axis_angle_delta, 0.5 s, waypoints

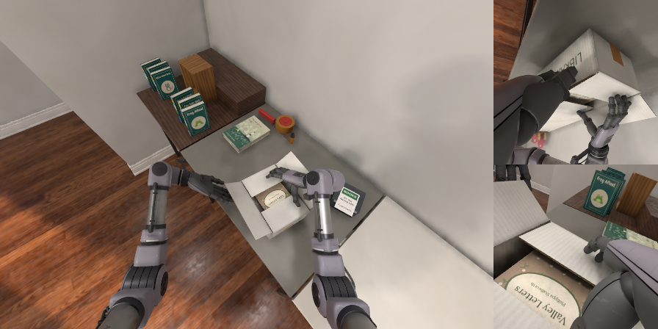R 547 -151 112, -17 25 -95, 76 64 3, 96, tips 16 -38 107, 29 132 104, 5 133 105, -19 135 100, -45 125 82. L 561 74 231, 24 -93 27, 36 34 87, 30, tips 56 -104 74, 30 -143 97, 5 -154 102, -20 -144 98, -44 -123 85. Base. Head 0 58. Camera 229 0 837, 53 0 -85, 0 -100 0

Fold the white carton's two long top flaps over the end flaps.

right position: -0.3 0.0 -0.4; rotation: 0.50 0.83 -0.23 1.4; thumb: -0.2 0.0 0.0; index: 0.0 0.0 0.0; middle: 0.0 0.0 0.0; ring: 0.1 -0.7 0.5; little: 0.0 0.0 0.0
left position: 1.6 -2.9 3.3; rotation: 0.56 -0.65 0.52 0.3; gripper: 2.9; index: 0.0 0.0 0.0; ring: 0.0 0.0 0.0; little: 0.0 -0.1 -0.1
base: 0.0 0.0 0.0
head: 0.2 0.0
